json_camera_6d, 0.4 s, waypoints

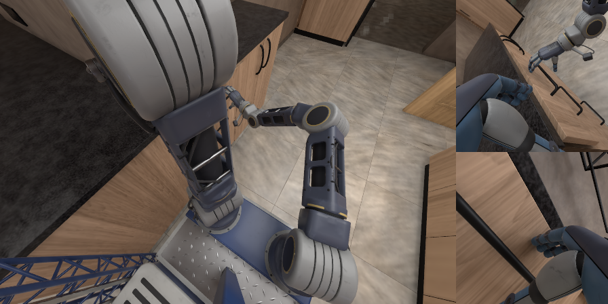R -6 -279 864, -50 -25 83, -37 -81 -46, 81, tips 13 -10 103, 18 89 104, 3 90 105, -11 90 102. L -166 -184 581, 0 51 86, -55 72 -43, 81, tips 13 10 103, 18 -89 104, 3 -89 105, -11 -90 102. Camera 689, 0 -51 -86
{"right": {"position": [-0.006, -0.279, 0.864], "rotation": [-0.784, 0.535, -0.316, -0.365, -0.808, -0.462], "gripper": 0.081, "thumb": [0.013, -0.010, 0.103], "index": [0.018, 0.089, 0.104], "middle": [0.003, 0.090, 0.105], "ring": [-0.011, 0.090, 0.102]}, "left": {"position": [-0.166, -0.184, 0.581], "rotation": [0.833, 0.475, -0.282, -0.553, 0.716, -0.426], "gripper": 0.081, "thumb": [0.013, 0.010, 0.103], "index": [0.018, -0.089, 0.104], "middle": [0.003, -0.089, 0.105], "ring": [-0.011, -0.090, 0.102]}}

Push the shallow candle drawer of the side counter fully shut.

{"right": {"position": [-0.027, -0.291, 0.872], "rotation": [-0.785, 0.534, -0.314, -0.366, -0.809, -0.460], "gripper": 0.081, "thumb": [0.013, -0.010, 0.103], "index": [0.019, 0.090, 0.104], "middle": [0.003, 0.090, 0.105], "ring": [-0.011, 0.090, 0.102]}, "left": {"position": [-0.166, -0.184, 0.581], "rotation": [0.833, 0.476, -0.282, -0.553, 0.716, -0.425], "gripper": 0.081, "thumb": [0.013, 0.010, 0.103], "index": [0.018, -0.089, 0.104], "middle": [0.003, -0.089, 0.105], "ring": [-0.011, -0.090, 0.102]}}
